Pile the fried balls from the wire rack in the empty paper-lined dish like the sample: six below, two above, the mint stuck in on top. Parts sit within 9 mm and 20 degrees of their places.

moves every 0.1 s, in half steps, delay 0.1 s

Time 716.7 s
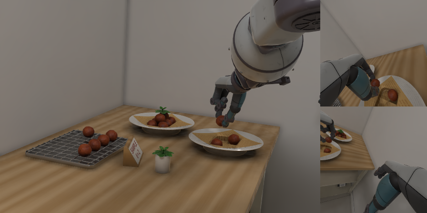C513 R644563570499600500449499586119t521486652i530630654m506630655e703603505 L551577559488594531534533412013t522466653i523419655m509446586e555491413

hold
hold
L500500500
hold
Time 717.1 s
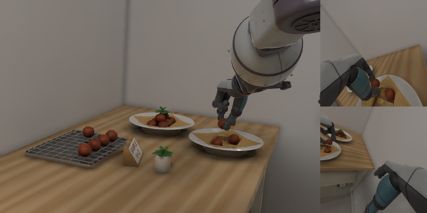C513 R644563570499600500449499586119t521486652i530630654m506630655e703603504 L552579559488594533532535412013t522466653i523419655m509446586e555492413

hold
L500520500
L500536497
L500542497
L499532499
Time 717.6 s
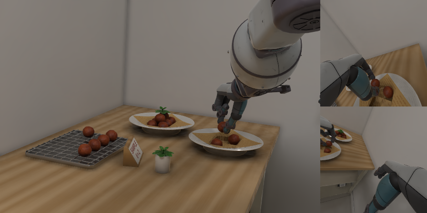C513 R644563570499600500449499586119t521486652i530630654m506630655e703603504 L552583559488594532532534412013t522466653i523419655m509446586e555491415

L499524499
L499516499
L500508500
hold
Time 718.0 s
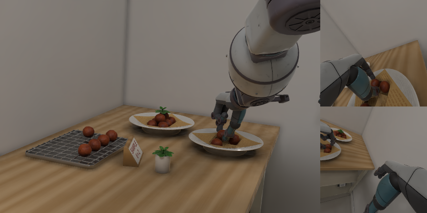C513 R644563570499600500449499586119t521486652i530630654m506630655e703603504 L551588559488594532532534412013t522466653i523419655m509446586e554492417

hold
hold
L500502500t500498500i500502500
Lt500499500i500501500
L500502500t500501500i500499500
